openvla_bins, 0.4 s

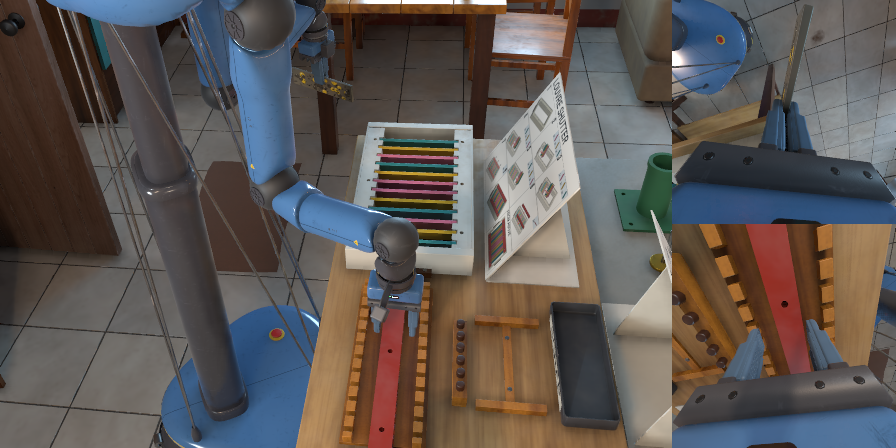R 111 189 1344, 5 73 68, -98 -9 17, 55. L -39 -390 1911, 10 72 69, 58 -61 54, 7. Base. Camera 1118, -6 -75 -66

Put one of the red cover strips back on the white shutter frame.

121 154 129 125 124 121 149 128 128 128 128 128 128 0 128 128 128
